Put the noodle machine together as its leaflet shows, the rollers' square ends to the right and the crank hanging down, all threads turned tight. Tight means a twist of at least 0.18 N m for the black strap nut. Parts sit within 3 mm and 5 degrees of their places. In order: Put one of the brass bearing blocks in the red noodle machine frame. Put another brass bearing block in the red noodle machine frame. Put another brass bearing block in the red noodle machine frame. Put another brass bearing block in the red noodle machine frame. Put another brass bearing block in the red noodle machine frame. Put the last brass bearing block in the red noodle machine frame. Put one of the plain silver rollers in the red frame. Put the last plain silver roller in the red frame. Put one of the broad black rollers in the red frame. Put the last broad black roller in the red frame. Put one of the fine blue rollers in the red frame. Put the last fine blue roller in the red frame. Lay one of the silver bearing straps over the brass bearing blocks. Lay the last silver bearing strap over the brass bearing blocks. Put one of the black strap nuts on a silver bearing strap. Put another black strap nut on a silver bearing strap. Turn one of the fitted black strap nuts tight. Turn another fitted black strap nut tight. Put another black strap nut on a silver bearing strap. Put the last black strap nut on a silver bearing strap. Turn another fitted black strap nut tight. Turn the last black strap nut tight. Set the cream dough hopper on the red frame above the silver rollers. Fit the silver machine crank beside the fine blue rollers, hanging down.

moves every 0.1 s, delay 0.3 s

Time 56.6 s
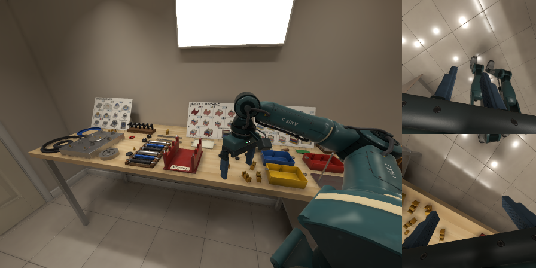C526 R530577338500600500417500444110e599544318 L389573259500600501582499557040e378518186 E466526

L499501498
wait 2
E502501
E519509
E548523
E580538
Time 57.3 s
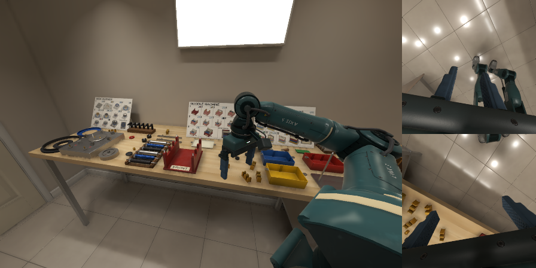C526 R530577337500600500417500444110e599544318 L387577255500600500582500557040e378523181 E466526

E602548
E605550
E589542
E556527
hold
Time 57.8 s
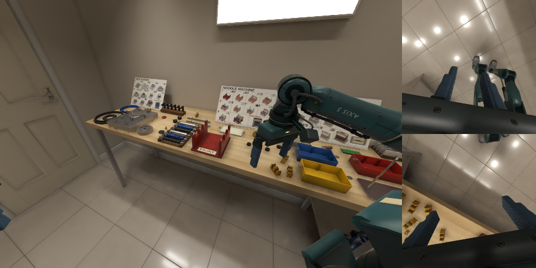C534 R560574326500600500405500469110e620541288 L399574286500600500595500532040e370520217 E482533

hold
hold
hold
hold
hold
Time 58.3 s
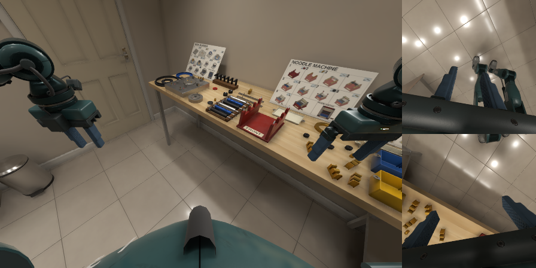C543 R587570304500600500400500500110e633538249 L422570315500600500600500501040e373517259 E500542

hold
B503502497
B508505492
B514508486
B519511481
B525515475
B531518469
B536520464
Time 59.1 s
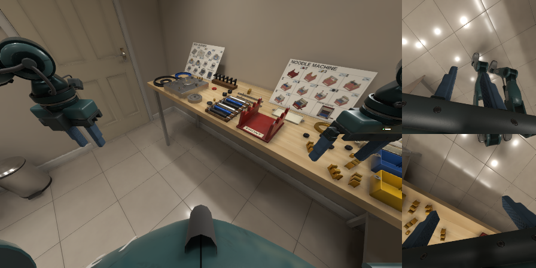C543 R588570303500600500400500500110e633538248 L422570315500600500600500501040e373517261 E500542

B540523460
B544525456
B549527452
B553529448
B556530445
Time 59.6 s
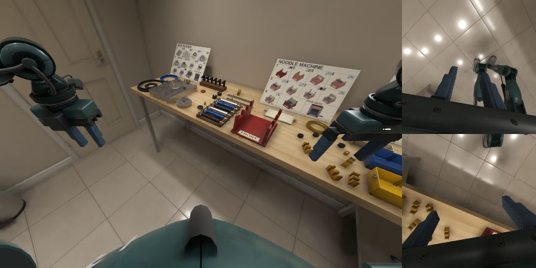C543 R587570303500600500400500500110e632538248 L422570315500600500600500501040e372517264 E500542

B559532442
B560532440
B562533438
B563534438
B565535437
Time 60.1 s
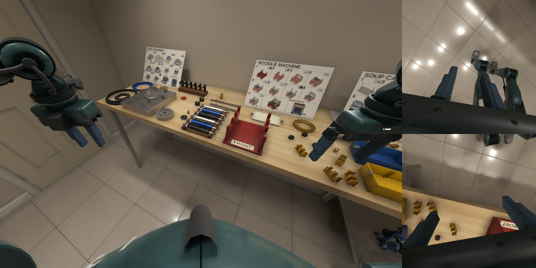C543 R587570303500600500400500500110e632538248 L422570315500600500600500501040e372517266 E500542

B564534437
B564534437
B563534438
B560533440
B558531443
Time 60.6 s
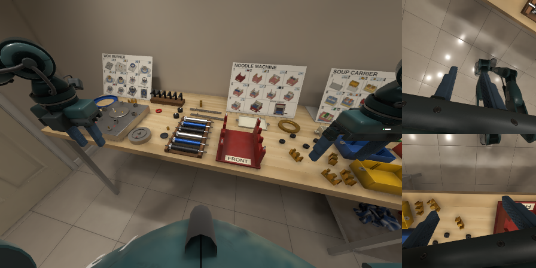C543 R588570303500600500400500500110e632538248 L423570315500600500600500501040e373517266 E500542

B555530445
B552529448
B549527452
B546525455
B541523459
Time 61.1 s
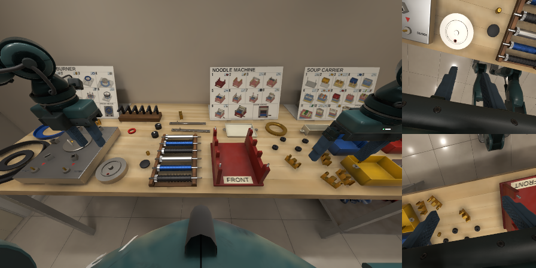C543 R588570303500600500400500500110e632538248 L422570315500600500600500501040e373517264 E500542

B535520465
B530518469
B525515474
B520512480
B515508486
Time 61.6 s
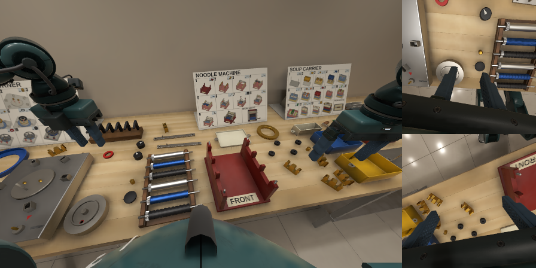C543 R588570303500600500400500500110e633538248 L422570315500600500600500501040e373517262 E500542

B508505492
hold
hold
hold
hold
